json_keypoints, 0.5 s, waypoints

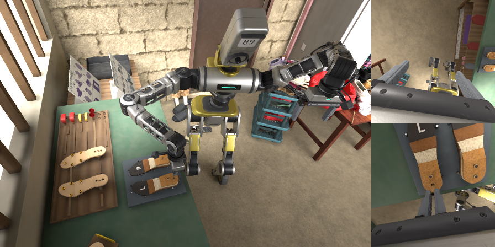R 437 -260 893, 0 0 -100, -97 -26 0, 8. L 412 231 1230, 0 0 -100, 0 -100 0, 110. Base. Camera 983 -289 1787, -69 7 -72, 4 100 6
{"right": {"points": [437.3, -259.1, 1013.0, 450.9, -256.1, 893.0, 423.9, -263.3, 893.0]}, "left": {"points": [412.0, 230.7, 1349.9, 412.0, 165.7, 1230.0, 412.0, 295.7, 1229.9]}, "base": [0.0, 0.0, 0.000]}

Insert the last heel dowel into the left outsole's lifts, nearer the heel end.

{"right": {"points": [437.1, -259.9, 1003.8, 447.8, -257.5, 883.8, 428.5, -262.7, 883.7]}, "left": {"points": [412.0, 230.8, 1349.9, 411.9, 165.7, 1230.0, 412.0, 295.7, 1229.9]}}
